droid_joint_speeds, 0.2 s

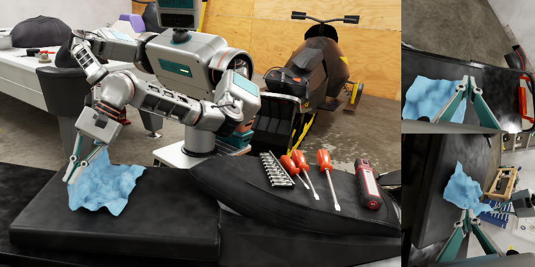R joints 128 5 -107 89 -127 32 -64, 700 207 878, 45 70 -56, 4 61 79, 1. L joints 100 39 -52 73 84 -96 -84, 880 386 884, 59 -1 -81, 55 -73 41, 1. Torso joints 123. Camera 1188 1149 1340, -65 -65 -39, -72 70 4

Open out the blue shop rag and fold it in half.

[0.05, -0.32, -0.18, -0.03, -0.32, -0.15, -0.35, 1.00, -0.29, 0.42, 0.14, 0.32, 0.22, 0.13, -0.13, 1.00, -0.001]
